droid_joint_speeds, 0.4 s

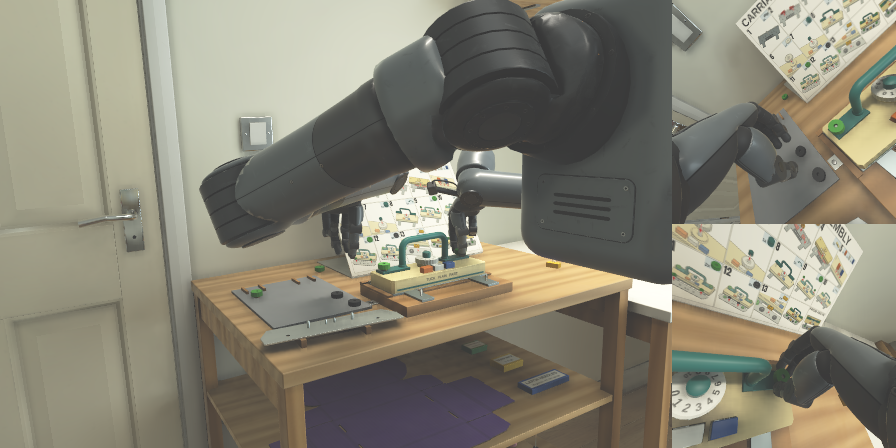R joints 34 42 -40 99 18 -88 77, 636 -240 76, 0 0 -100, 84 -54 0, 17, tips 14 30 123, 25 63 124, 6 63 124, -14 42 56. L joints 54 42 -59 102 35 -73 61, 635 53 120, 1 0 -100, -99 14 -1, 31, tips 17 -23 123, 26 -71 125, 6 -71 125, -13 -40 66. Torso joints 677. Base. Camera -252 546 356, 87 -46 -18, -47 -88 -4

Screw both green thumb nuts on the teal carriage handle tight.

[-0.01, 0.01, 0.01, 0.02, 0.00, 0.00, 0.00, 1.00, 0.001, -0.006, 0.005, 0.000, 0.000, 0.000, 0.000, 0.000, 0.000, 0.000, 0.000, 0.000, 0.00, 0.00, 0.00, 0.02, -0.01, -0.01, 0.01, 0.67, 0.000, 0.000, 0.000, 0.000, 0.000, 0.000, 0.000, 0.000, 0.000, 0.000, 0.000, 0.000, 0.000, 0.000, 0.000, 0.002]
